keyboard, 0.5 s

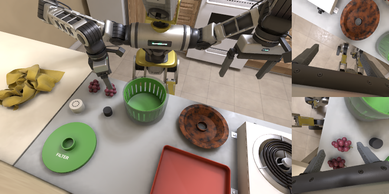R -146 470 458, 13 99 3, 20 0 -98, 85. L 315 336 360, 0 100 0, -100 0 6, 110. Base. Camera 1415, 2 79 61, 100 -2 0

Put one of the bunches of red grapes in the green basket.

R> a6 f8 s1 e18 z3
